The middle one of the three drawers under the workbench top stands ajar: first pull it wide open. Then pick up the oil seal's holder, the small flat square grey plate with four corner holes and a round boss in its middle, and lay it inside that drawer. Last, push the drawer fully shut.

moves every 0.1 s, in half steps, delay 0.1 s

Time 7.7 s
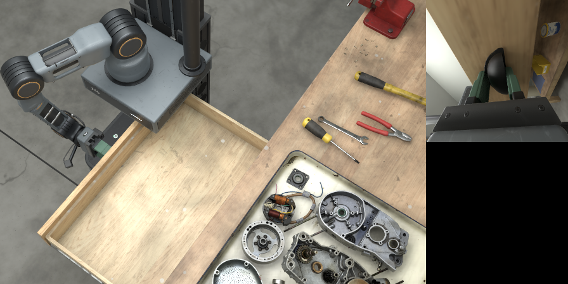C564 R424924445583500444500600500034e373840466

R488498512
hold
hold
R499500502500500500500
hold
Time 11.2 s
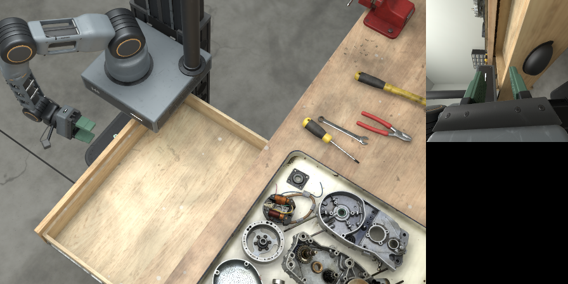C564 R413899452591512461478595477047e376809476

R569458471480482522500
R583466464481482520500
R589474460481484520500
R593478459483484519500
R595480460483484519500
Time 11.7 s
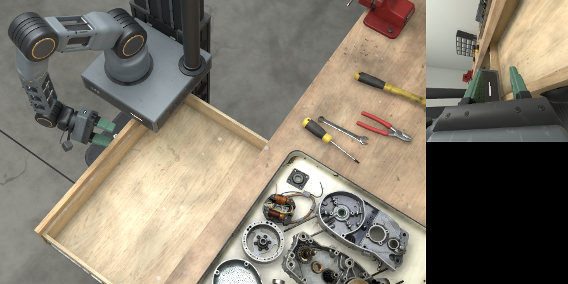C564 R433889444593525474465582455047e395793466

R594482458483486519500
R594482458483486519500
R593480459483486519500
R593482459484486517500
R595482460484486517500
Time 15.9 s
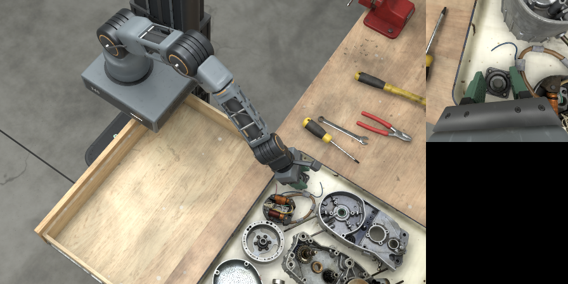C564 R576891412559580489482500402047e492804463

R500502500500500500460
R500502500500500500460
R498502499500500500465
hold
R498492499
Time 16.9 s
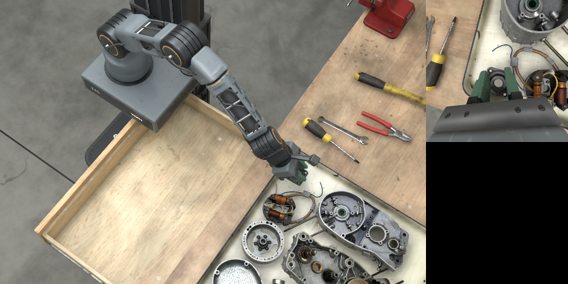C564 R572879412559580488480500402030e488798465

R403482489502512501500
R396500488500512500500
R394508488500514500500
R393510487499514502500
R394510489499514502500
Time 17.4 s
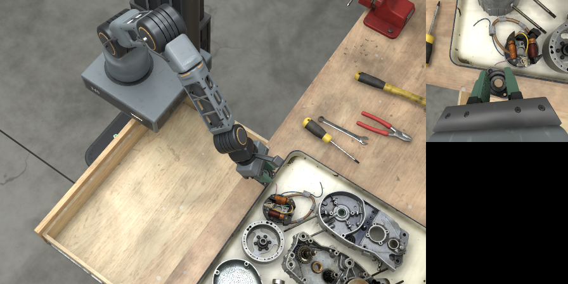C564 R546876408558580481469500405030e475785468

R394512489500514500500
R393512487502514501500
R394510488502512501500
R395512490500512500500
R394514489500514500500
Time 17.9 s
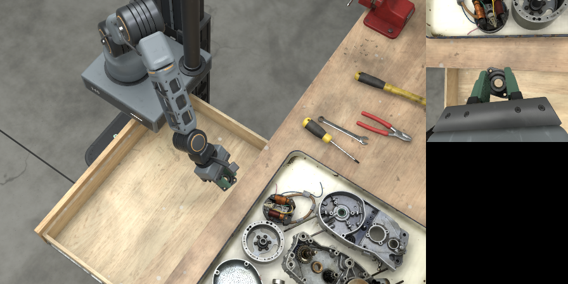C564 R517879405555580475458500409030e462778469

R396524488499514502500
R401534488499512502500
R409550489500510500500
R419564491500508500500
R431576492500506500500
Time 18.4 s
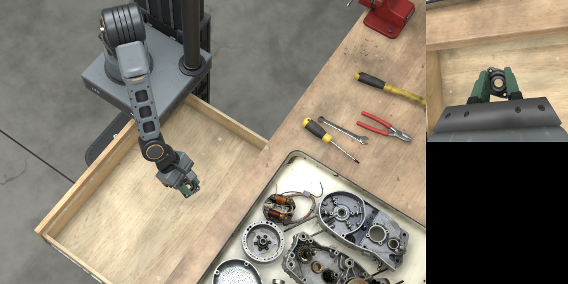C564 R491888402552580469448500415030e452778465

R444586494500504500500
R457594495499504502500
R467600497
R473598497
R475592498500500500500
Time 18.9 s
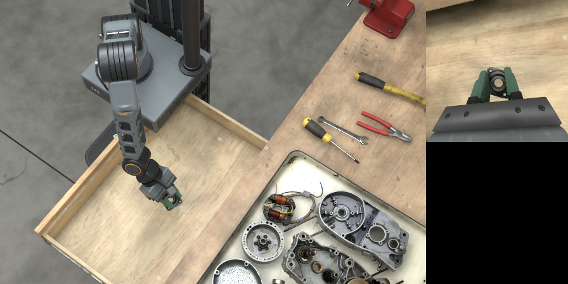C564 R478913400550580467445500416030e448792448

R478580500
R485564500
R489546500
R494530499
R498516499
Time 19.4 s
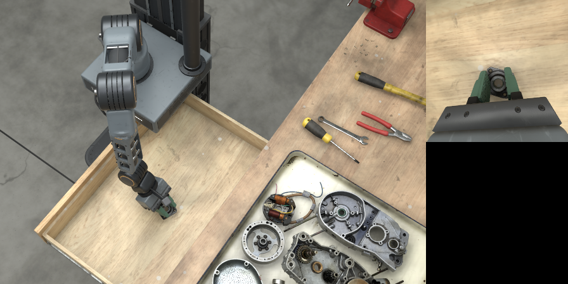C564 R473931400550580467445500416030e446808437

hold
hold
R500500500
hold
hold
hold
R500500500500500500514
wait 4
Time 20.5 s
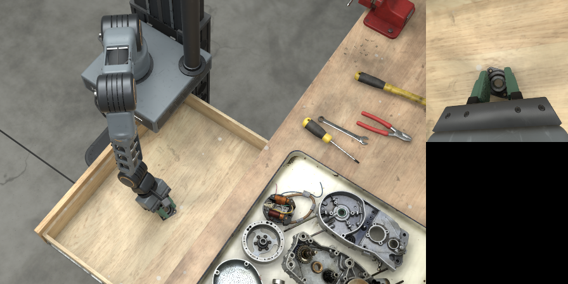C564 R473932400550580467445500416030e446810436

hold
hold
hold
R499492502
R496474505
R486452507
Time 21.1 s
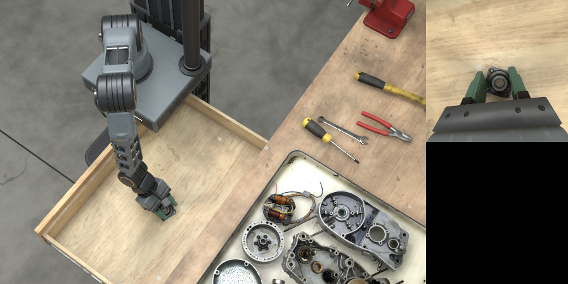C564 R473931400550580467445500416044e446809437

R470430515
R449422524
R428428530499500497500
R416438534
R413442537499502497500
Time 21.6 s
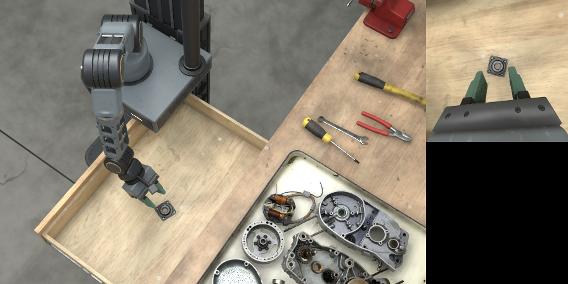C564 R463914405551579466445500416044e438794446

R411442540499502497500
R411448547499500497500
R412458554499500497500
R413468561498502495500
R416478569498502495500
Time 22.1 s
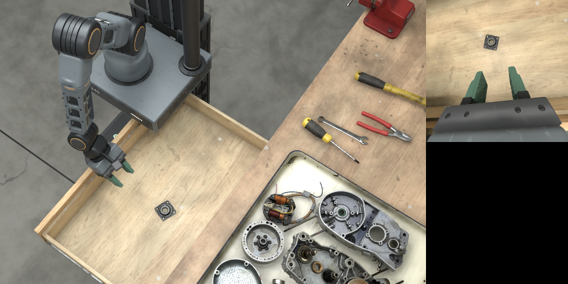C564 R439900416552578465444500417044e422782461

R419490577498500495500
R424500581496500494500
R427506584496500494500
R432518584496500494500
R442540580497500492500
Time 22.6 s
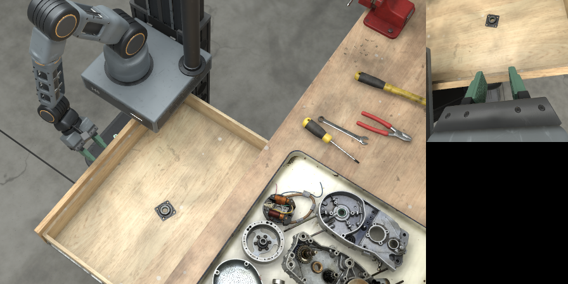C564 R417897437556574461443500418044e407780474

R459564570497500492500
R483586549496500494500
R502596531495500496500
R509592519497502497500
R512574514
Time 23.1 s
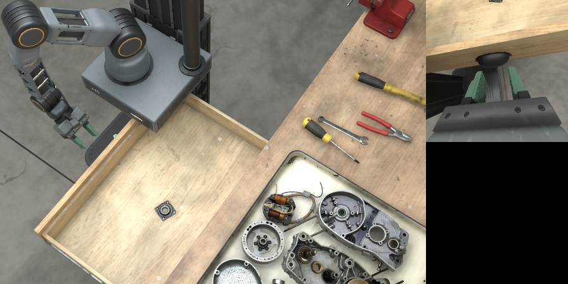C564 R409915452560568458443500418044e384797477

R509552510500500500500
R505532504
R501514503500500500500
R500504500
hold
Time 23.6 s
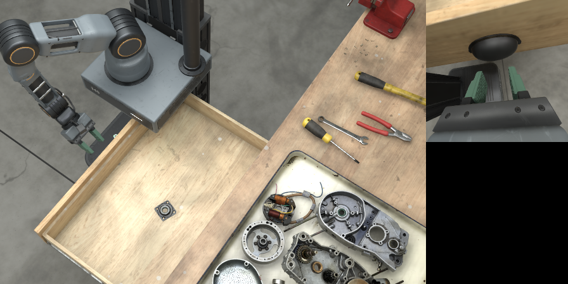C564 R410928455561567458443500418044e377810474

hold
R513500490499500497500
R530500480
R550500465496500494500
R563500453495500491500
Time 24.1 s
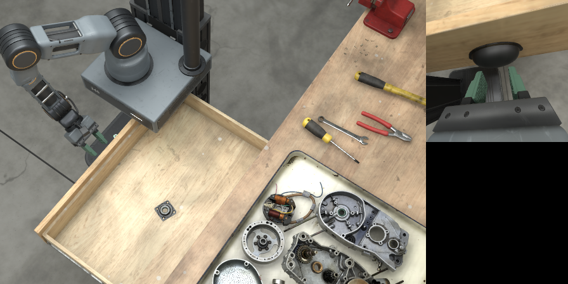C564 R415928452562566457443500418044e378810471

R501502498500500500500
hold
hold
hold
hold
R506500496
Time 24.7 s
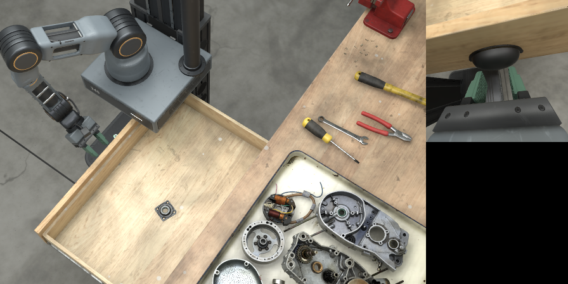C564 R415928452562566457443500418044e378811470

R513500490
R522500485498500499500
R531500478497500497500
R543500471496500494500
R556500461495500491500
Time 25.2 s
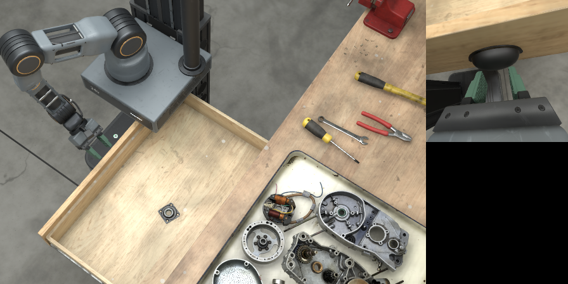C564 R418928449562565456443500418044e380811467

R571500450493500491500
R583500442492500488500
R589500438490500487500
R590502436490500487500
R590502436491500485500
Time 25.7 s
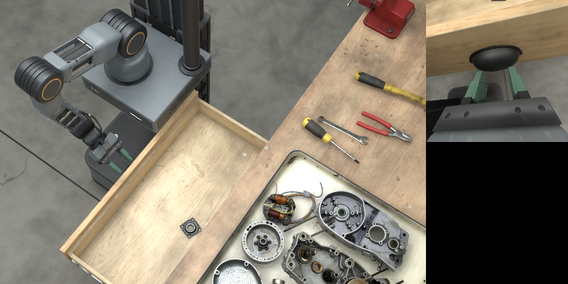C564 R438928435568556452443500418044e393816450

R590502436491500485500
R588502436490500487500
R588502436490500487500
R588502437492500488500
R588502437492500488500
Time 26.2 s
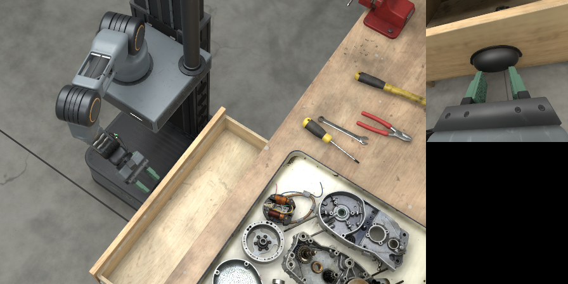C564 R462929419574542448443500418044e419823434

R586502437490500487500
R587502435489500489500
R588502436491500490500
R588502436493500491500
R588502436495500491500
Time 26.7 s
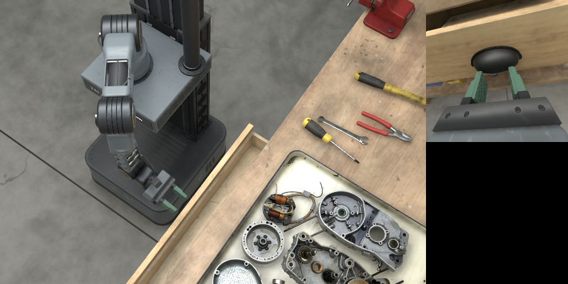C564 R485929402578529445443500418044e444829430

R587502435496500494500
R584502436497500497500
R581500439498500499500
R568500448498500499500
R555500458
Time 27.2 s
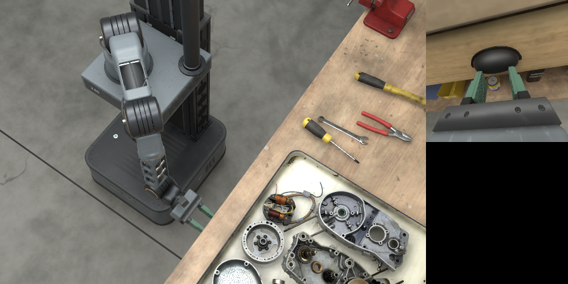C564 R507929387580523444443500418044e461834432

R539500469
R527500477
R515502485
R512502488
R513502486
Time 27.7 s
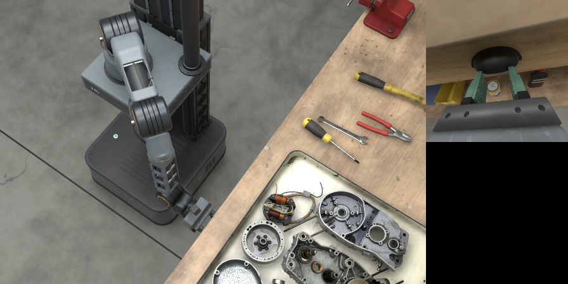C564 R515929382580522444443500418044e466837434

hold
hold
R490496502504500506537
R468492519508500512500
R441488540512500518500
R429484550515500522500
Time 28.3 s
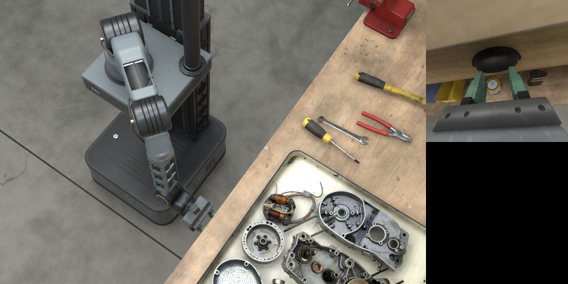C564 R513928383579526445443500418044e465834433

R431484549515500522500
R438486543514500519500
R451490533509500515500
R466496523507500509500
R482498512
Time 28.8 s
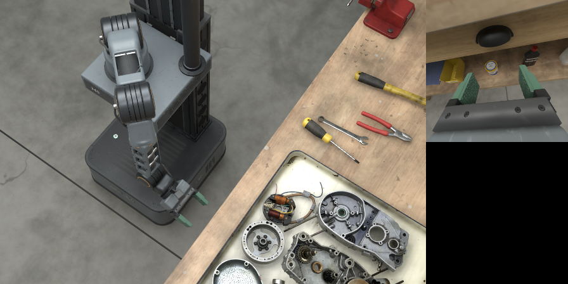C564 R496924395573545449443499418081e456818435

R494500504
hold
R502500501
hold
hold
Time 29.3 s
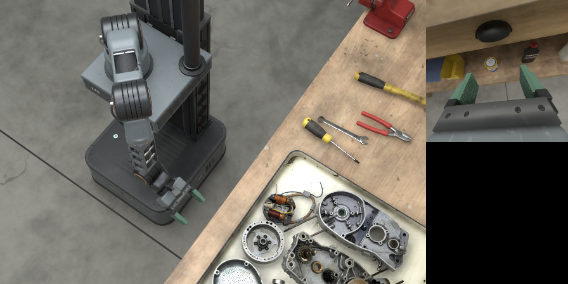C564 R494924396572547449443500418081e455817435

hold
hold
hold
hold
hold
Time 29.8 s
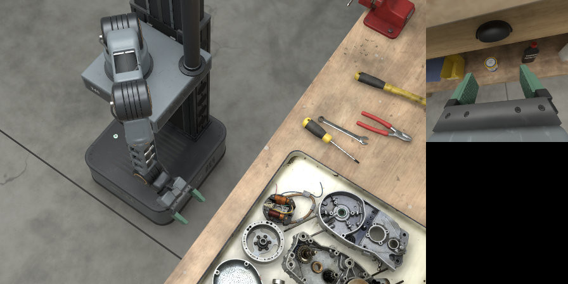C564 R494924396572547449443500418081e455817435

done
